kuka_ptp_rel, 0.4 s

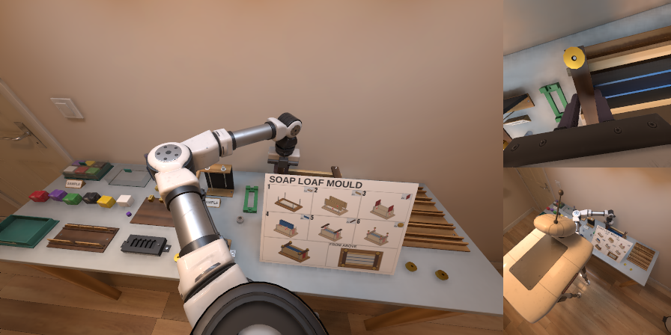R joints -42 97 92 97 84 87 127, 765 -58 978, 1 1 -100, -3 -100 -1, 27. Torso joints 690. Base. Camera 252 8 1487, 73 7 -68, 10 -100 0

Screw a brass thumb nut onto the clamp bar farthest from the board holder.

PTP_REL {A1 -0.48, A2 0.17, A3 -0.04, A4 1.11, A5 -0.17, A6 0.04, A7 -1.84}
GRIP(0.0)
